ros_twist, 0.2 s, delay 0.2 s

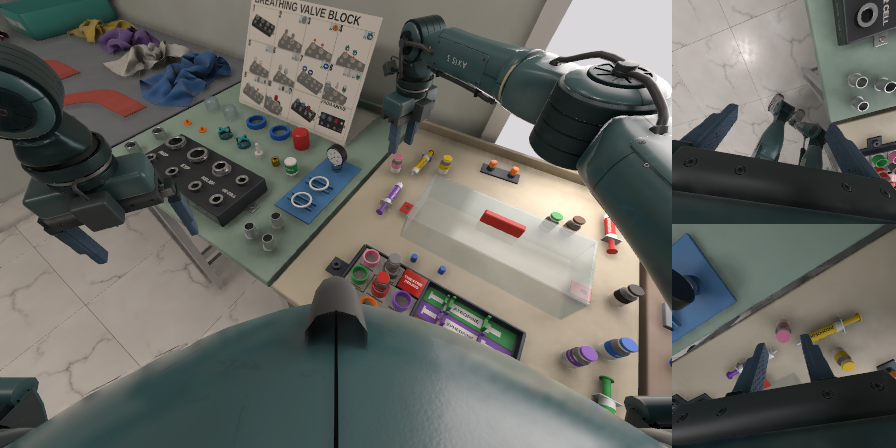R 638 -150 936, 0 -2 -100, 62 -78 1, 42. L 325 269 998, -1 1 -100, 41 -91 -1, 110. Base. Head 0 52. Camera 104 0 1315, 62 0 -79, 0 -100 0

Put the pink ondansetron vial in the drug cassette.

right_twist: {linear: {x: 0.000, y: 0.005, z: -0.080}, angular: {x: 0.00, y: 0.00, z: 0.00}}
right_gripper: {position: 0.035}
left_twist: {linear: {x: 0.000, y: 0.000, z: 0.000}, angular: {x: 0.00, y: 0.00, z: 0.00}}
left_gripper: {position: 0.110}
cmd_vel: {linear: {x: 0.000, y: 0.000}, angular: {z: 0.00}}
head: {pan: 0.00, tilt: 0.00}
